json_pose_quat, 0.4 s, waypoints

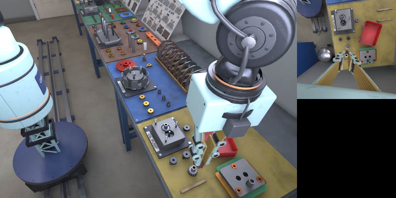R 570 -769 143, -1 2 -100, 97 -25 -1, 12. Camera 344 -944 584, 29 66 -69, 92 -40 0
{"arm": {"position": [0.570, -0.769, 0.143], "rotation": [0.009, -0.790, -0.613, -0.003], "gripper": 0.012}}

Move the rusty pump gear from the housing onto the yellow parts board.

{"arm": {"position": [0.571, -0.816, 0.092], "rotation": [-0.001, -0.790, -0.613, 0.001], "gripper": 0.009}}
